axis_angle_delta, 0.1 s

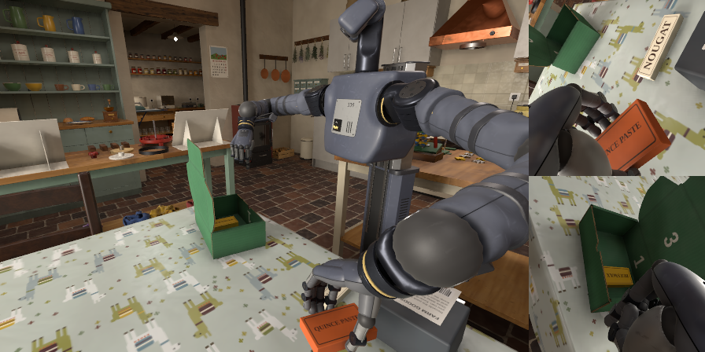R 400 -192 166, 0 0 -100, 54 84 0, 0, tips 21 44 80, 18 47 124, 6 43 75, -10 40 66, -22 39 60. L 479 474 93, 21 -2 -98, 11 99 0, 53, tips 16 -14 124, 21 -82 126, 4 -81 126, -13 -81 122, -27 -77 109. Base. Camera 699 728 433, -35 -88 -30, -93 38 -1

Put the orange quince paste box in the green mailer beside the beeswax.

right position: 0.0 0.0 0.0; thumb: 0.0 0.0 0.0; index: 0.0 0.0 0.0; middle: 0.1 0.0 0.0; ring: 0.0 0.0 0.0; little: 0.1 0.0 0.1
left position: 0.4 -3.5 3.1; rotation: 0.05 0.45 0.89 1.1; gripper: 3.8; thumb: -0.1 -1.0 -0.1; index: 0.0 0.5 0.0; middle: 0.0 0.4 -0.1; ring: 0.0 0.1 0.0; little: 0.0 0.0 0.0
